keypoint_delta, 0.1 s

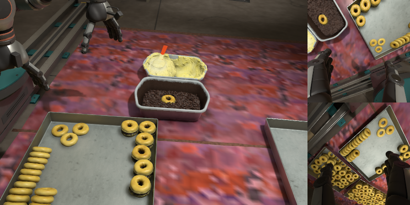R -337 447 641, 0 100 0, 62 0 79, 126, tips 0 -75 145, 23 74 147, 0 74 147, -23 74 147. L -166 443 973, 0 100 0, -62 0 -79, 126, tips 0 76 145, 23 -74 147, 0 -74 147, -23 -74 147. Base. Camera 787, 3 58 81, 100 -5 0

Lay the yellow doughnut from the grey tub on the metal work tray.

R500500500500500500500501500 L500500500500500500500501500 B491514465
